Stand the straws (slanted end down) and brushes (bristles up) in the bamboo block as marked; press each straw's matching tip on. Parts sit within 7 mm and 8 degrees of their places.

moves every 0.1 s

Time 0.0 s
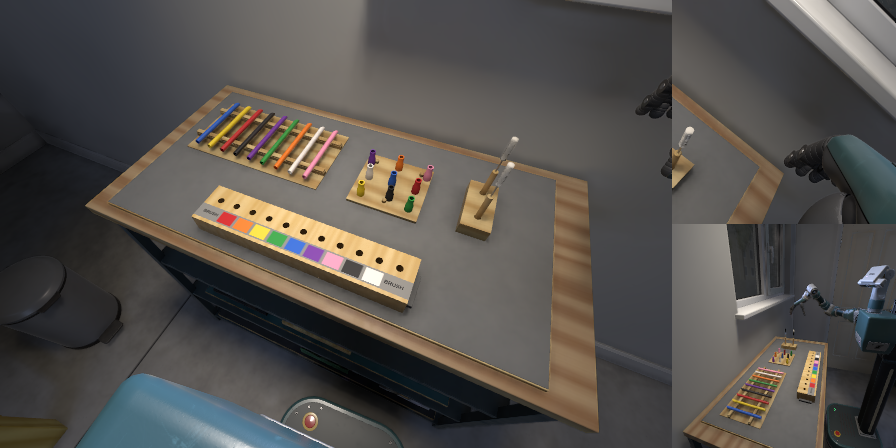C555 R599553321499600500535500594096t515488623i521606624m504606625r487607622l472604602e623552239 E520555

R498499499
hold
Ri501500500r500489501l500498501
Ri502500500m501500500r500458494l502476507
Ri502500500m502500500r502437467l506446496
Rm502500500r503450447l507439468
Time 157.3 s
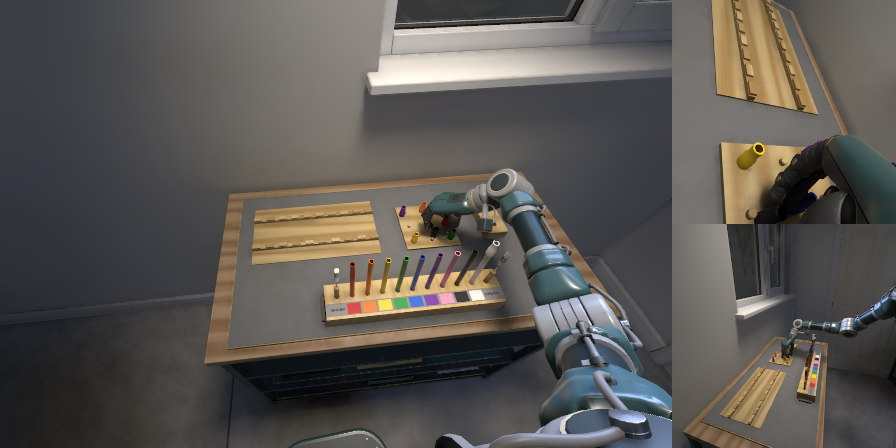C553 R570660374498600502415497552018t515530624i523562626m506563625r490540566l479539560e589604282 E490552

Rt500505500i500493500m500495500
Rt500505500i500493499m500495500
Rt500505500i500493499m500495500
Rt500500499i500498499m500495500
Rm500495500
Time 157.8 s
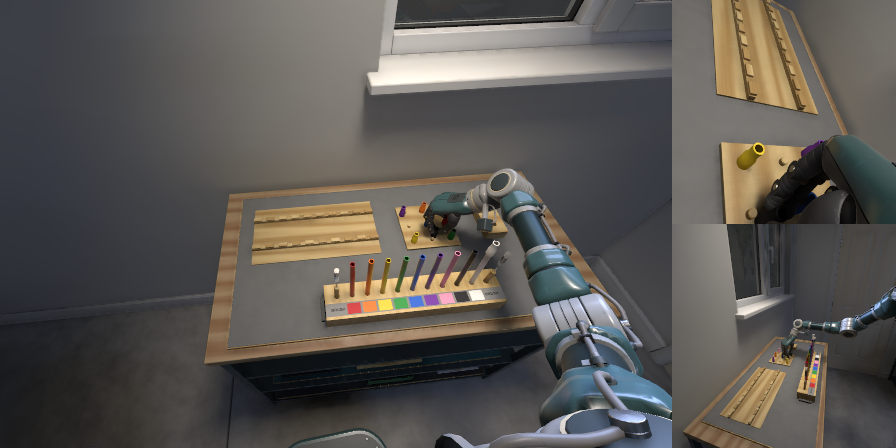C553 R570660374498600502415497552007t514534625i524555626m506556626r490540566l479539560e589604282 E490552

Rt501502499i499498499m500499499
Rt501509498i499496499m500499499l500500499
Rt501513497i499494498m500498498r500500497l500500497
Ri499494498l501500497
Rt501509498r500500497
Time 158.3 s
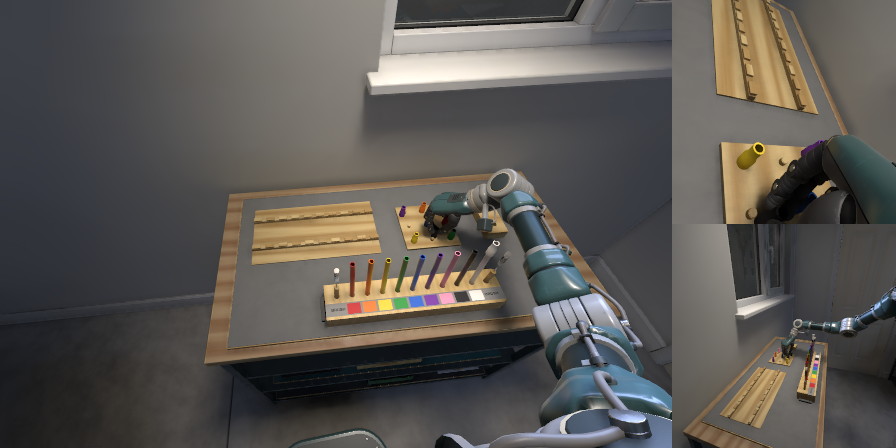C553 R570660374498600502415497552004t515536624i524555626m507555625r490540563l479539557e589604282 E490552

Rm499496498r500500497l501501497
hold
Rr500500497l500500498
Rr500501497l500500498
R499497498
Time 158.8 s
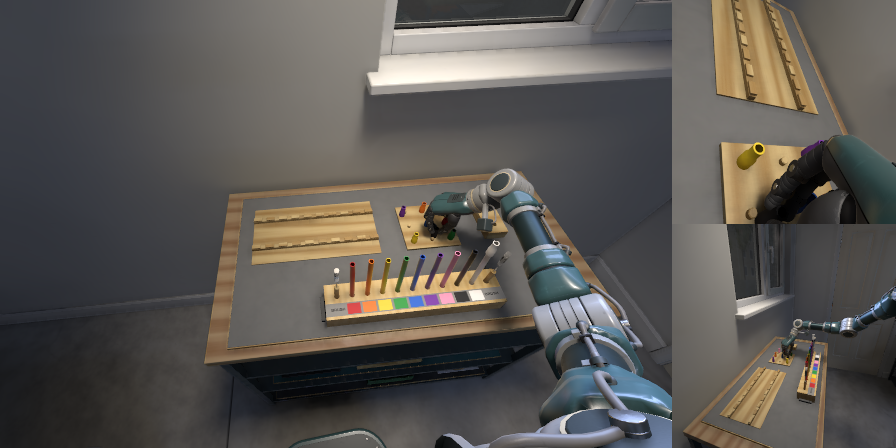C553 R570660374498600502415497552004t515536624i524555626m506554625r490540559l479540554e589604282 E490552

R499489498
R500480497t501509497i498493498m500497499r500501498l500501498
R500469492500501500500
R500461485500502500500
R501458476500503500500r499501499l500501499
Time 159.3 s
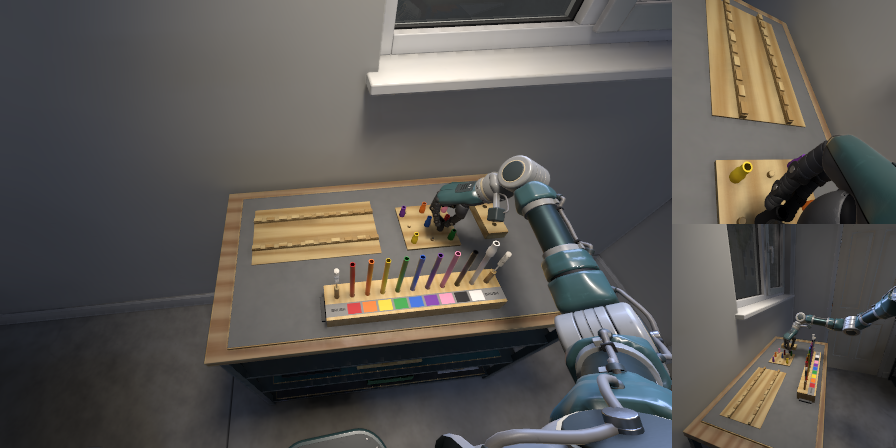C553 R571646369498600502416497554004t514536624i524555626m506554625r490541557l478541551e594602278 E490552

R502459471500503501500t501510497
R502460468500503501500t501512496i498492497m500496498r500502499
R502461468500504501500t501513496
R502463466499504501500e519491473
R502465464499504501500
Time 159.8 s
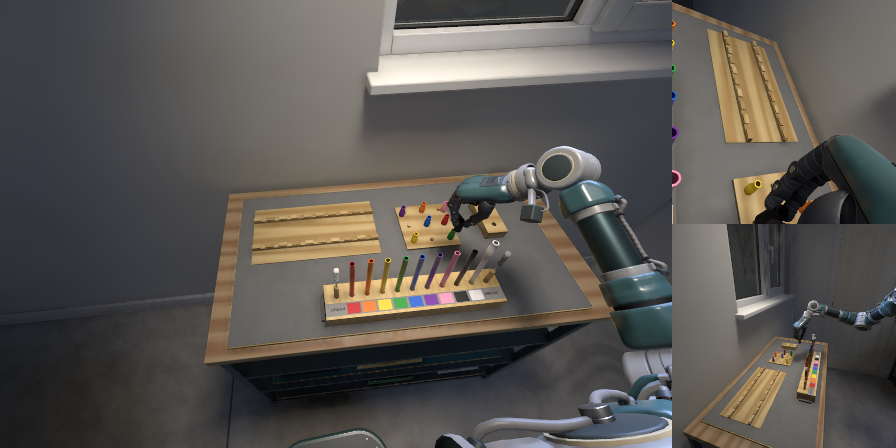C553 R572625353496600503420496559004t514536624i524555626m506555625r490543556l478541551e607597263 E490552

R502467463500504501500i498491497
R502470462500504502500
R502476464499504502500
R502482469499504501500
R501493479
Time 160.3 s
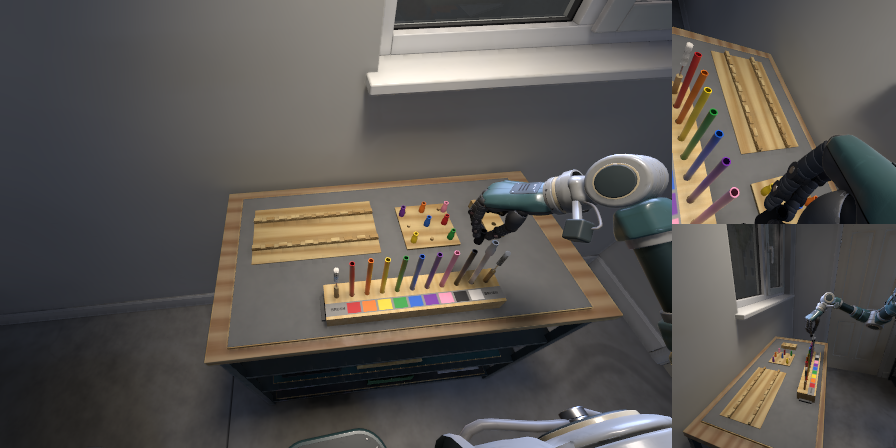C553 R574612335494600503425494565004t514536624i524555626m506555625r490543556l478541551e613595247 E490552

R500503487499502500500
R500505494t502510497i498492497
Rt502508498i498493498m500497499
Ri498493497
hold
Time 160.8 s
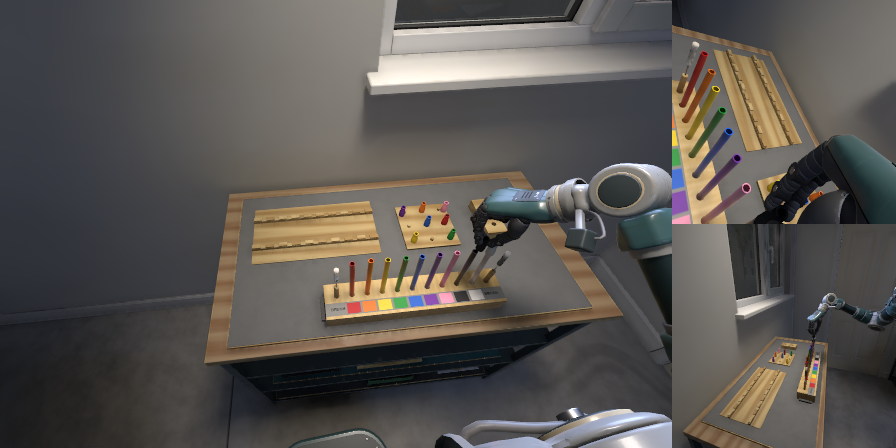C553 R575614333494600502425494566004t514535625i524554626m506554625r490543556l478541551e612596244 E490552

R499499499501500500500
R499501498504499501500
R499503496507499503500t502510497
R500505494510499504500
R500506494511500504500t502511497
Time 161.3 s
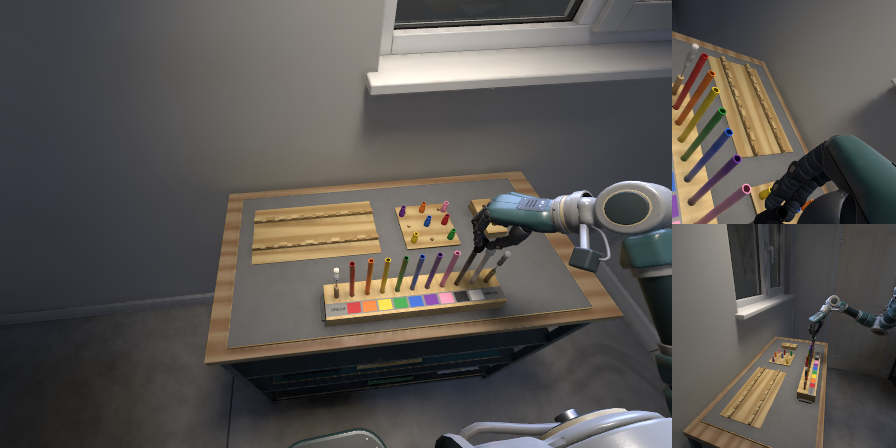C553 R575615332490599514425483564004t514535624i524555626m506554625r490543556l478541551e609601239 E490552

R500506495510500504500
R500505496508500503500
R499505498m500497498
R499504501
R498503502499500500500
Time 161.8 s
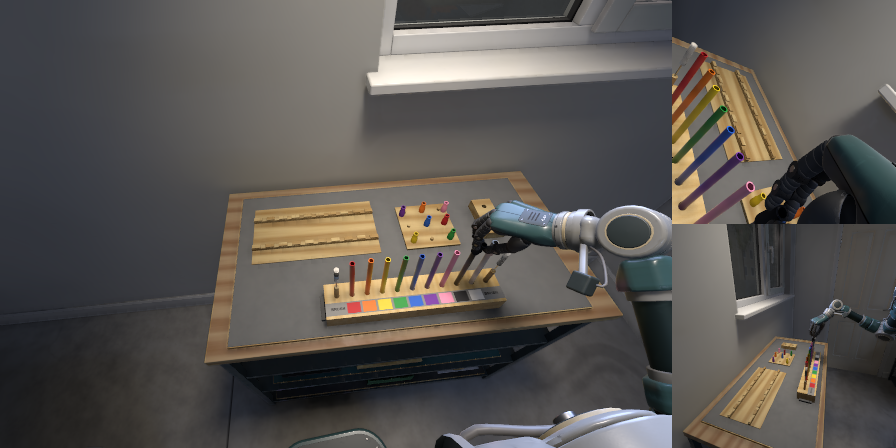C553 R575618332487597523426475563004t514536625i524555626m506555625r490543556l478541551e604607233 E490552

R498501503497500499500
R498499504493500498500
R497498504490500497500
R498499504489500497500
R498501504490500497500
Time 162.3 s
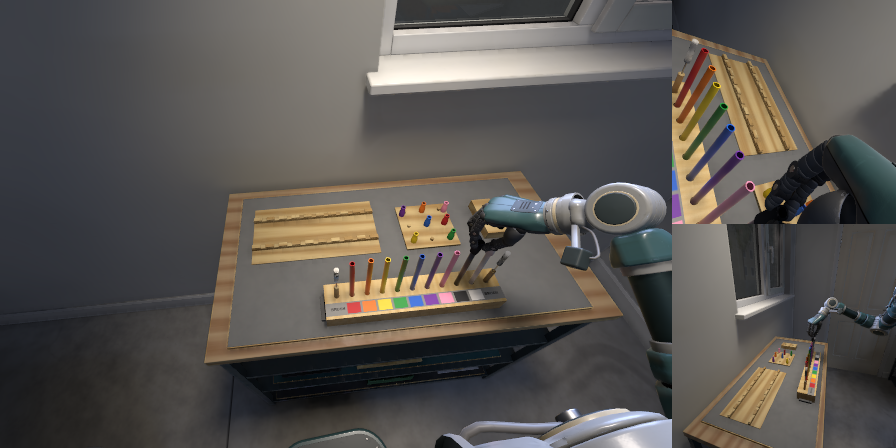C553 R575618333490599510425486565004t514536625i524555626m506555625r490543556l478541551e608602240 E490552

R498501503492500497500
R498501501494501498500
hold
R499500499
R499500499500500500500
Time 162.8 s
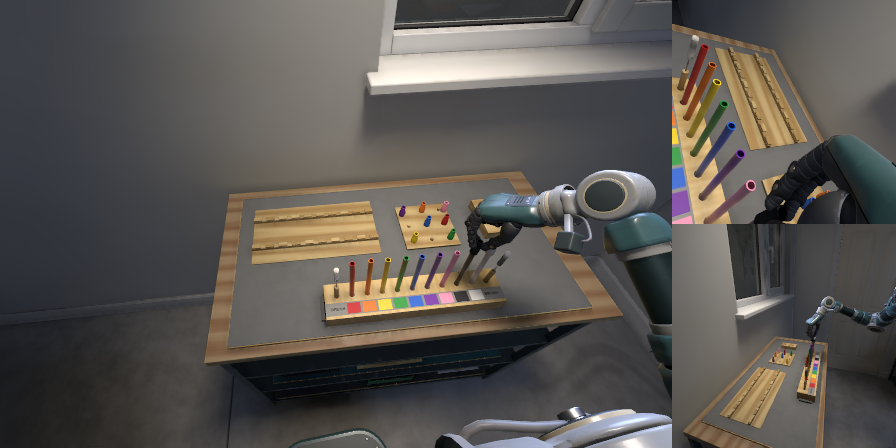C553 R574619334493600500425494566004t514536625i524555626m506555625r490543556l478541551e611598245 E490552

hold
hold
R499501498501500498500
R499503498502500497500
R499506498
R499508498501500499500
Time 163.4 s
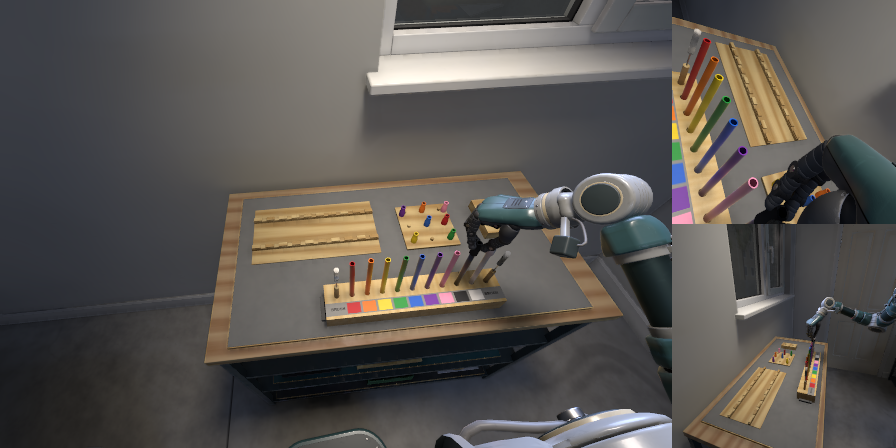C553 R574620334495600502425495566004t514536624i524555626m506555625r490543556l478541551e611598244 E490552

R499506498t502511497i498492497
Rt502512496i498491497m500496499
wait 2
Rt501506498i499496498m500498499
R499502499t500500501i500501500m500500499
Rt500499500m500501500
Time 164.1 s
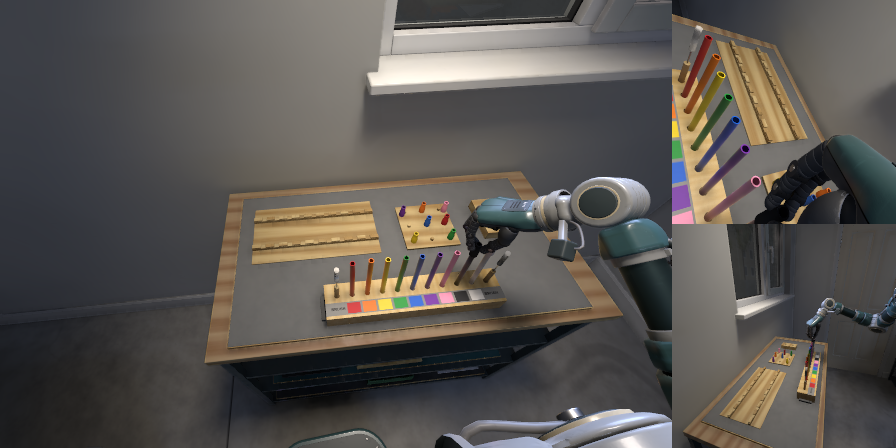C553 R574621334496600502425495566006t514535625i524556626m506555624r490543556l478541551e611599243 E490552

Rt500499500i500502500m500502500
Rt500498499i500502500m500503500
Rt500497500i500503500m500504500
R498497500t501492500i500511500m500509501r500498504l500500502
R497494500t501494500i499509500r500499504l500499503
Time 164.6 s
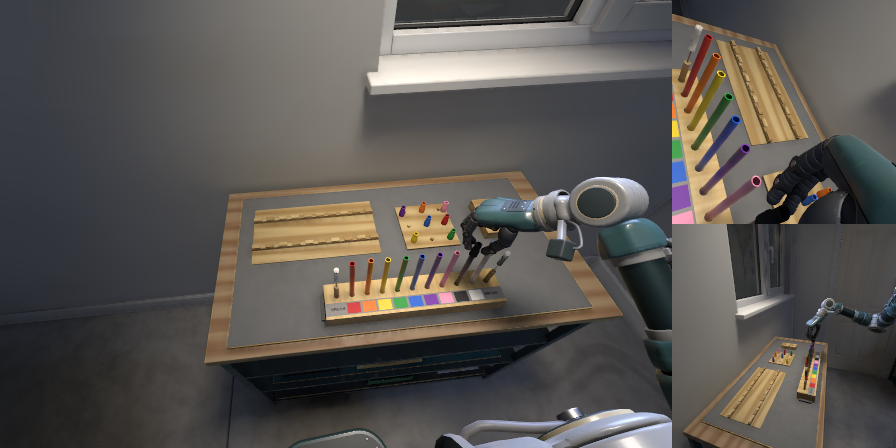C553 R574621334496600502425495566019t514529625i524563626m506562625r490542558l478541552e610599243 E490552

R497489500t501497500i499506500r500498507l501498506
R498484501i500501500m500502500l500499503
R500478506500501499500r500500503
R502478514500502499500r500500502l500500502
R504492530500505500500r500500502
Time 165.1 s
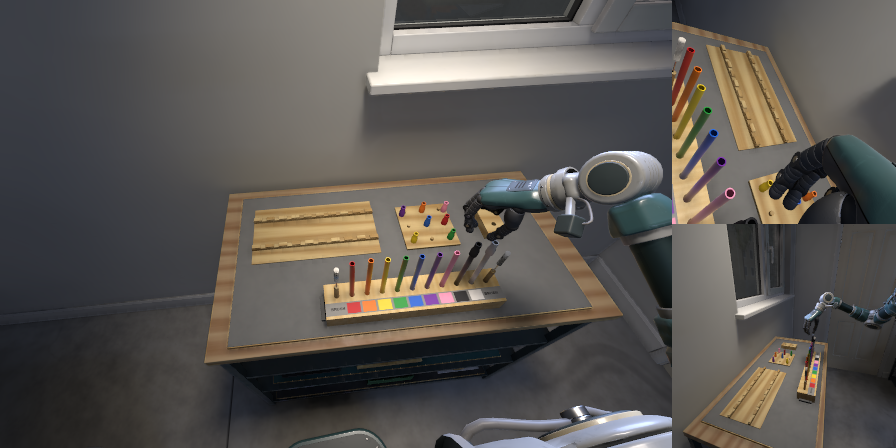C553 R574612339496600502427496568024t515528625i524566626m506566625r490541564l478540557e613594249 E490552

R505510543500507500500
R506521549500508500500r500500502l500500502e490503534
R507525549501508499500e484508534
R506527547501508499500l501500501
R506528546501508499500l501499501
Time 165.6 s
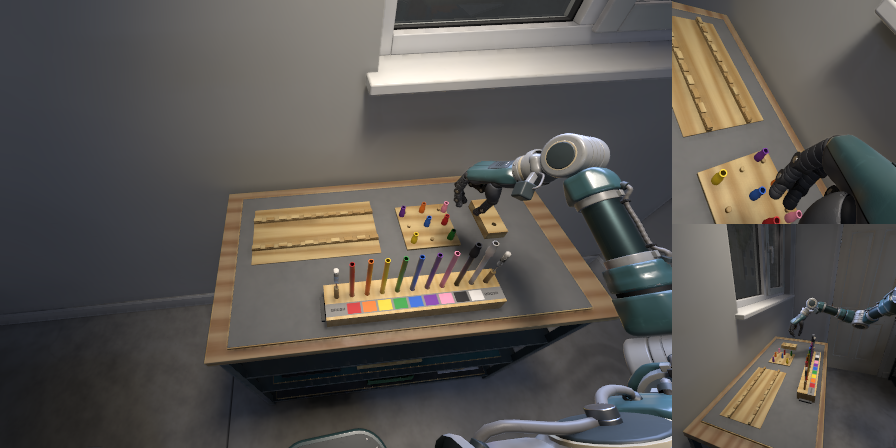C553 R578624365497600501437497578024t515528625i524566626m506566625r490541566l479540559e607595266 E490552

R505531544501507499500
R505533543501507499500
R505535542501507499500
R505535541501507500500
R504533536501506499500
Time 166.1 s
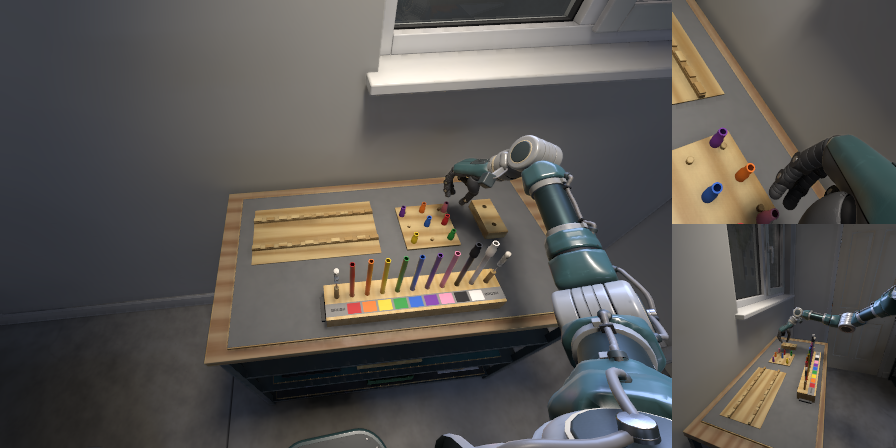C553 R581642388497600501447497585024t515528625i524566626m506566625r490541566l479539560e593598284 E490552

R503529530501505499500
R501522522501504499500
R500515514
R499508506501501499500
hold
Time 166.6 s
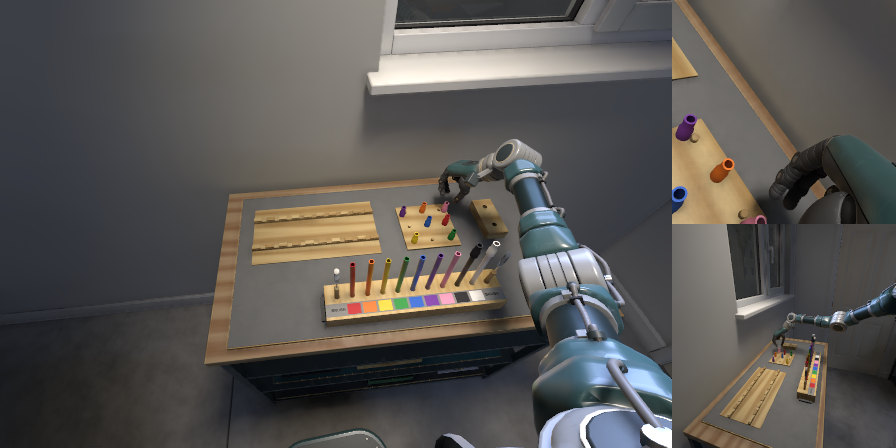C553 R582651397498600502451497587024t515528625i524566626m506566625r490541566l479539560e583595296 E490552

hold
hold
R499505498
R499512498
R499515498
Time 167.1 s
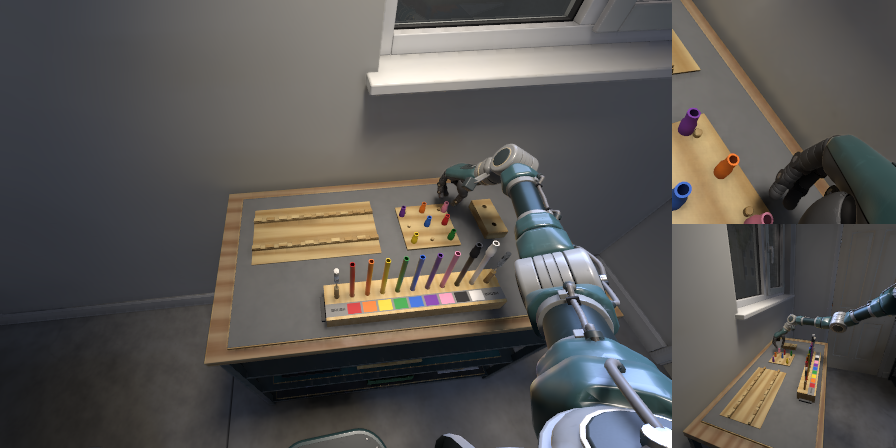C553 R582655397498600502451497587024t515528625i524566626m506566625r490541566l479539560e582596296 E490552

R500514498
R499512498
R498509497
R499504498
R500501498
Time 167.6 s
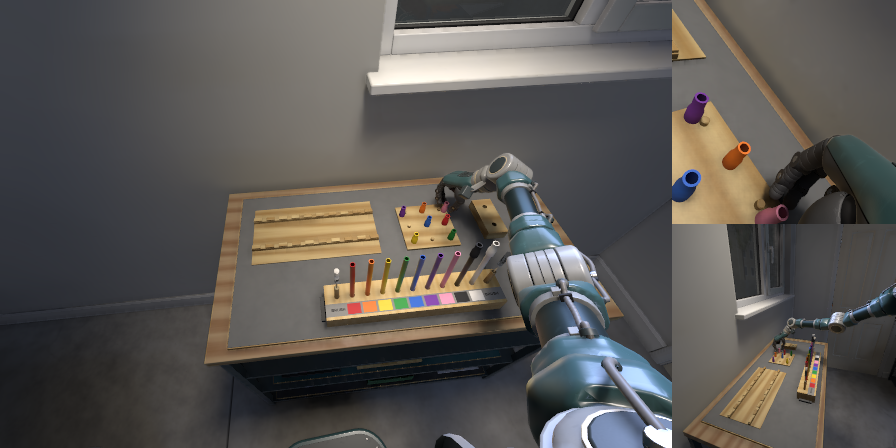C553 R582661397498600502452498587024t515528625i524566626m506566625r490541566l479539560e580596298 E490552

hold
hold
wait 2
R498498497
hold
R499498497
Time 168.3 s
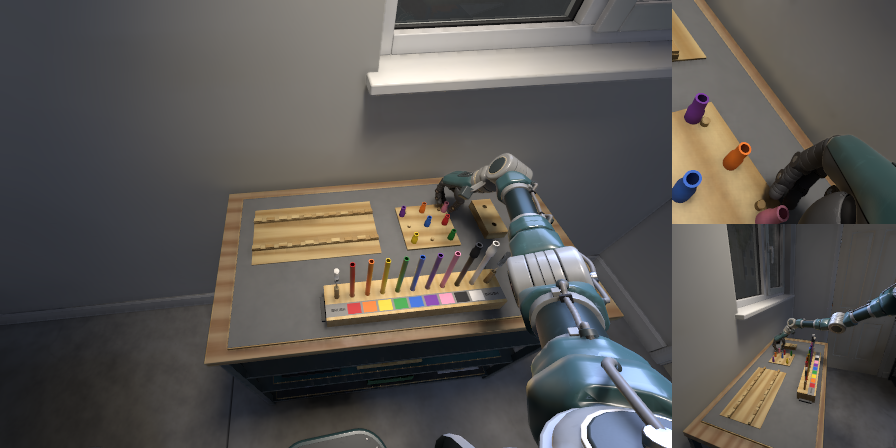C553 R582661397498600502451498587024t515528625i524566626m506566625r490541566l479539560e580596297 E490552

hold
R499498498
Rt500504500i500495500m500497500
Rt500506500i500493500m500495500
Ri500493500m500495500
Rt500505500i500493500m500495500
Rt500505500i500493500m500495500
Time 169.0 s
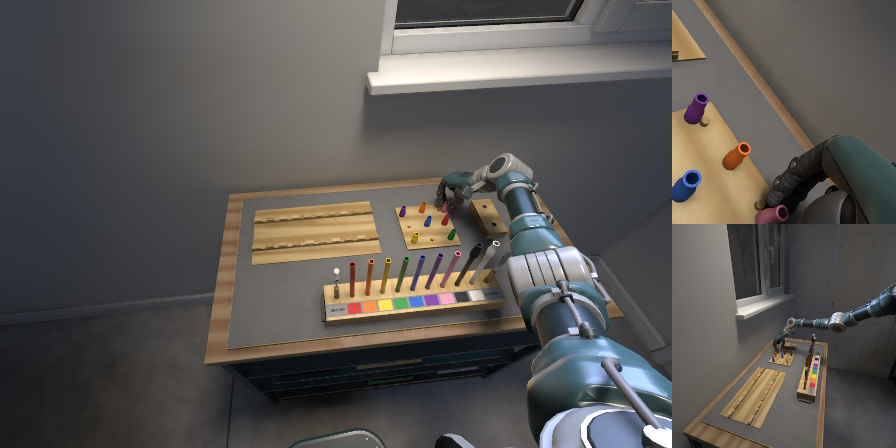C553 R582660397498600502452498587012t515533625i524559626m506561626r490541566l479539560e580596297 E490552

Rt500505500i500493499m500495500
Rt500501500i499494499m500494500
Rt501504499i499496499m500498499
Rt501510496i498496498m500497497r500500498l500501498
Rt502516495i498495498m500496497r500500497l501500497
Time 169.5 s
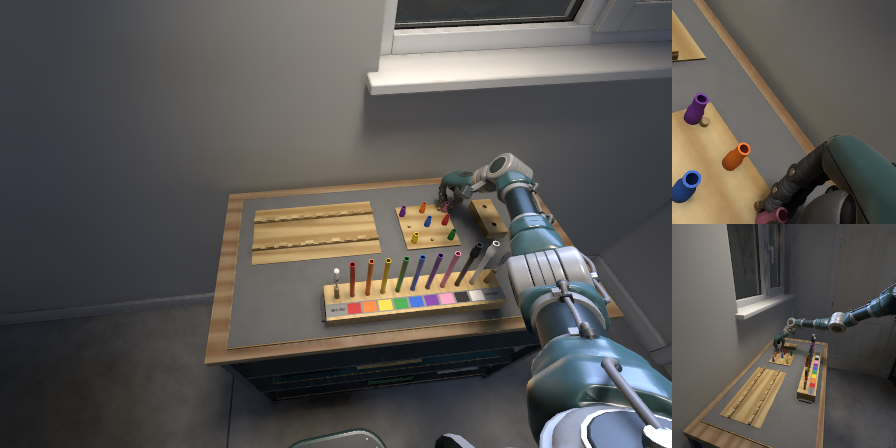C553 R582660397498600502451497587005t515534625i524553626m506556626r490541566l479539560e580596297 E490552

Ri498494497l501500497
Rt502512496r500500497l501500497
Ri499492497m499494497r500500497
Rl500500498
Rt501512496i498493498r499500497l500500498
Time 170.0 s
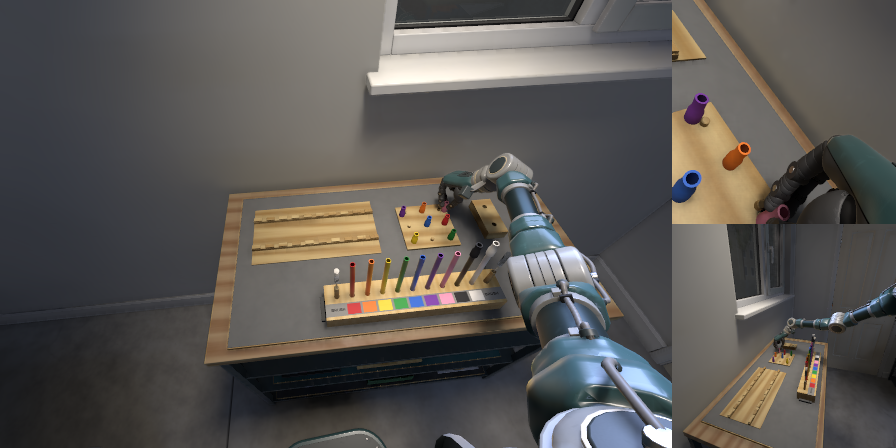C553 R582660397498600502451497587003t515537624i525553626m506557625r491540561l479539555e580596297 E490552

R499497498
R499487497i498494498r500500497l500501498
R498476495
R496466485500497500500
R493460474500494500500r500501498l500501499
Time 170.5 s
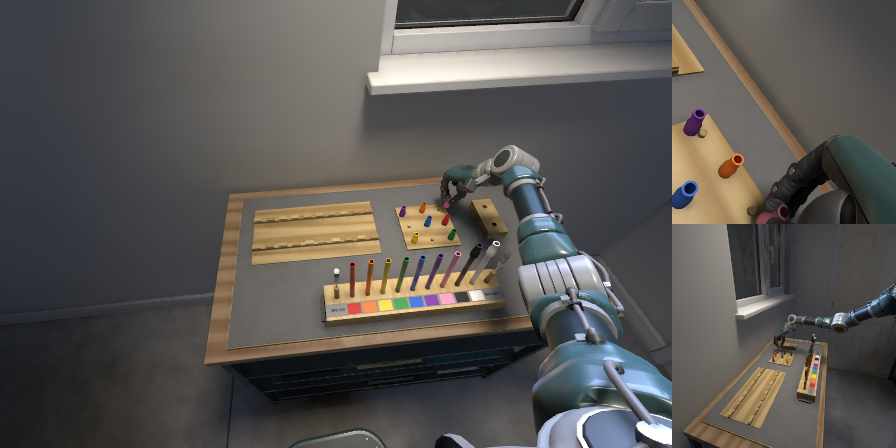C553 R581652394498600502450497587003t515537624i524553626m506557625r490540558l479540553e585597292 E490552

R490460464500492501500
R488463459500491501500
R487465456500490501500r499501499l500501499
R486467456499490501500
R487469455499490501500
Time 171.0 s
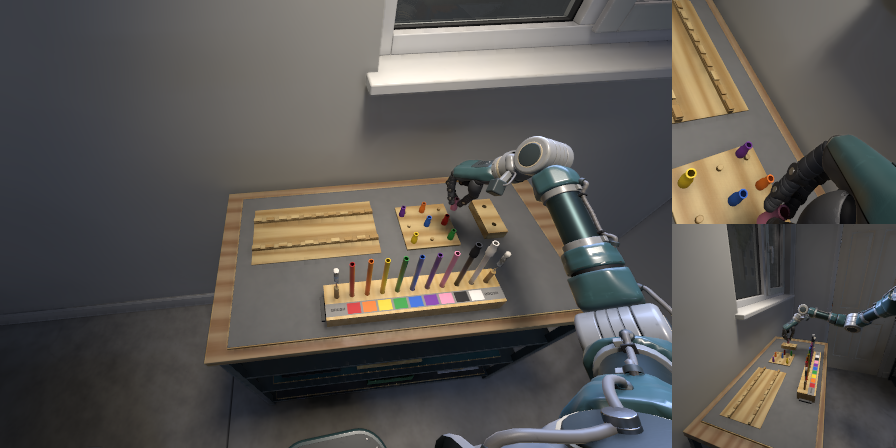C553 R577634376498600503438496579003t515537624i524553626m506557625r490542556l478542551e600599275 E490552

R487470454499489501500
R486471453499489502500
R486472452499489502500
R486475451499489501500
R486478451499489501500
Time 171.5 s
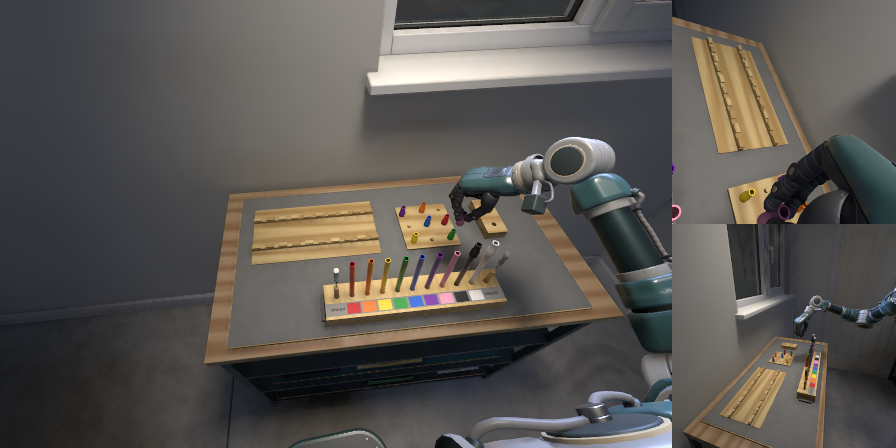C553 R570617349496600502423495564003t515537624i524553626m506557625r490542556l478542551e611594260 E490552

R487482455499489501500
R489487461500490501500
R492495472500493501500
R495503482499496501500
R497504492
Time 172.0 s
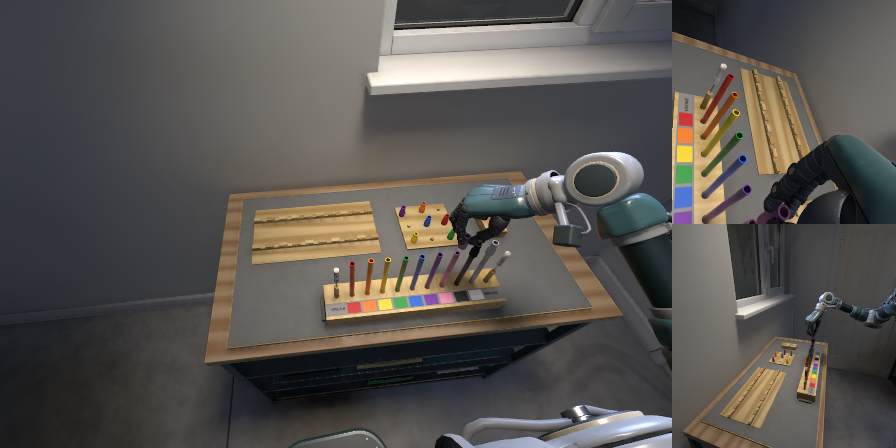C553 R565613332495600502415495552003t515537624i524553626m506557625r490542556l478542551e613594249 E490552

hold
R499500499
hold
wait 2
R499500499
R499501499
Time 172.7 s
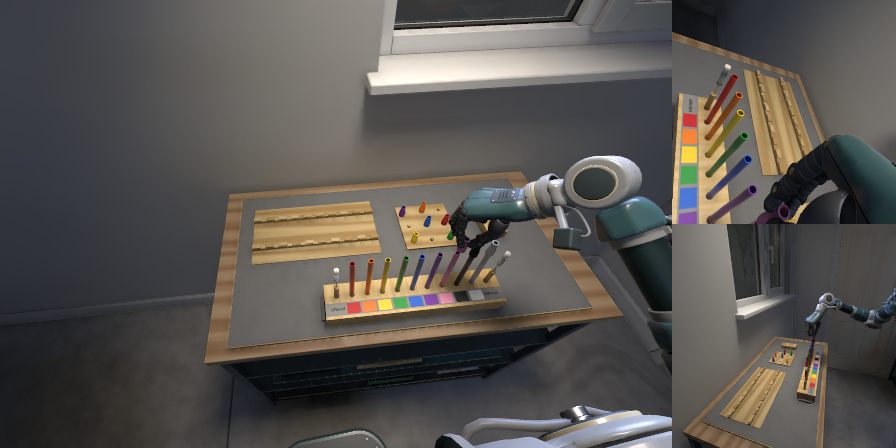C553 R565613331495600501415495552003t515537624i524553626m506557625r490542556l478542551e613594249 E490552

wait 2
R499499499
hold
R499500499502500501500
R500502497505500502500
R501504495508499504500
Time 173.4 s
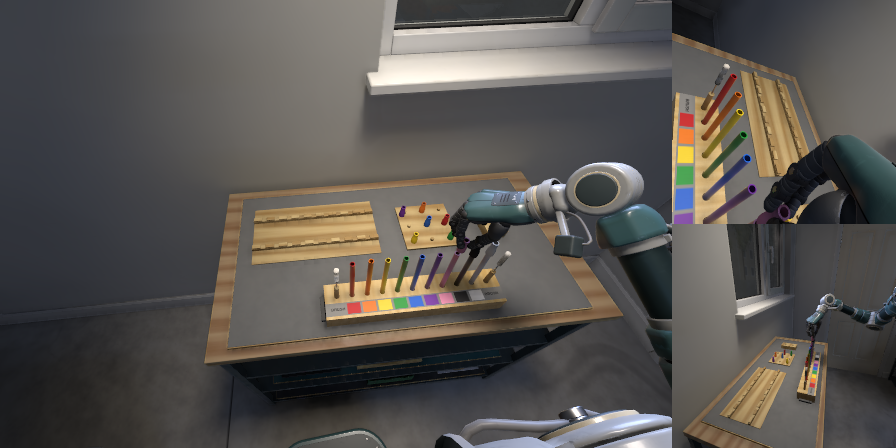C553 R565614331492600506415490552003t515537624i524553626m506557625r490542556l478542551e612596247 E490552

R501506494510499506500
R501506494510500506500
R501506495508500504500
R501505497506500502500
R499504500503500501500
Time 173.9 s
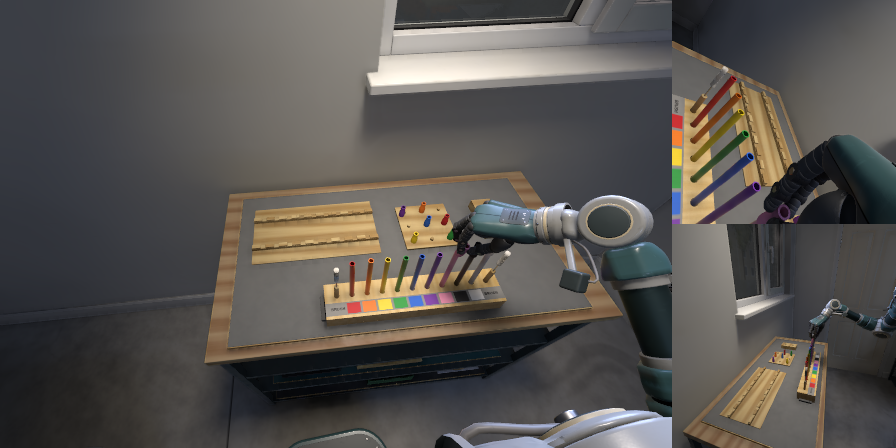C553 R566618330485597520416477549003t515537624i524553626m506557625r490542556l478542551e606605237 E490552

R498503501500500500500
R498501502498500499500
R497499503495500498500
R497499504491500496500
R497500504489500495500
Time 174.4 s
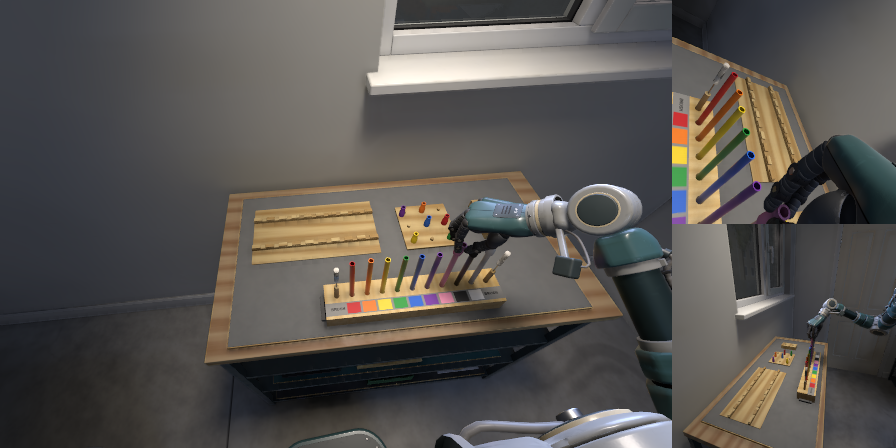C553 R565618332489599511415485551003t515537624i524553626m506557625r490542556l478542551e608602241 E490552

R497500504490500496500
R498500503492501496500
R498501501494501497500
R498501500496500498500
hold
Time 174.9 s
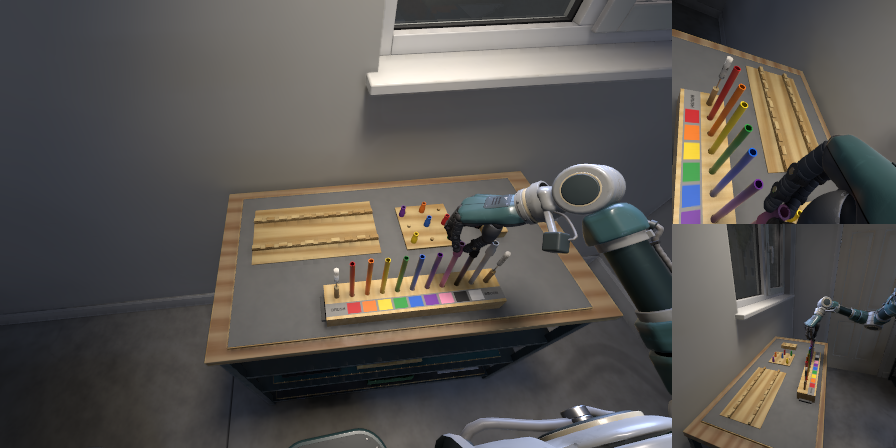C553 R565619333494600498415496552003t515537624i524553626m506557625r490542556l478542551e612596249 E490552

hold
hold
R499502498
R499505498501500500500
R499507498
R499507498
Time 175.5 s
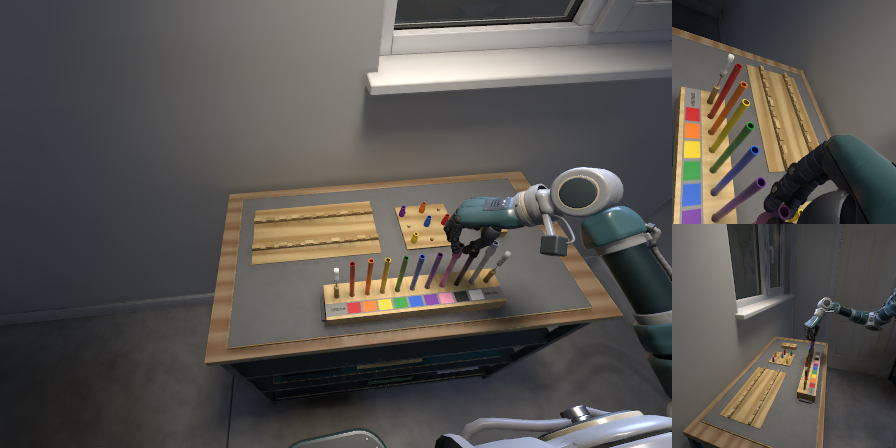C553 R565621333494600499415495552003t515537624i524553626m506557625r490542556l478542551e611597248 E490552

hold
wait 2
Rt500505499i499497499m500497499
Rt500499500i500499500m500499500
Ri500501500m500501500
Rt500499500i500502500m500502500
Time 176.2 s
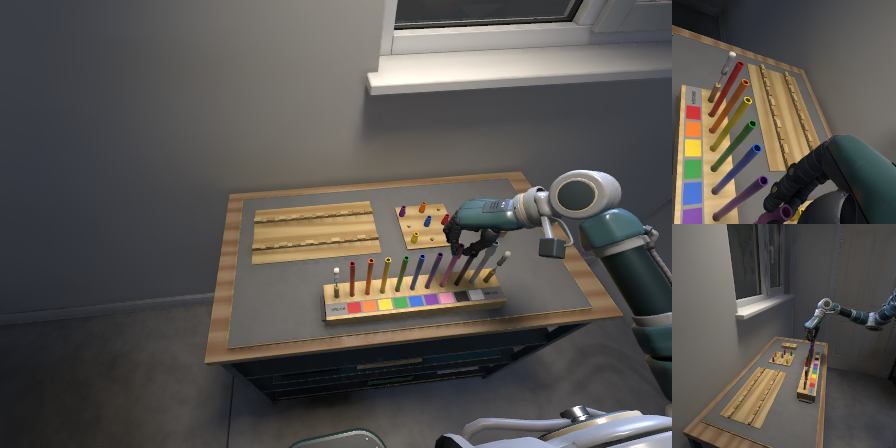C553 R565621333494600499415495552005t514535624i524553626m506558625r490542556l478542551e611597248 E490552

Rt500499500i500503500m500503500
R499499499t500498500i500503500m500503500
R498497500t501491500i500513500m500509500r500500503l500499503
R497494500i499511500m500506500r500499504
R497489500t501495500i499507499r500498507l501498506
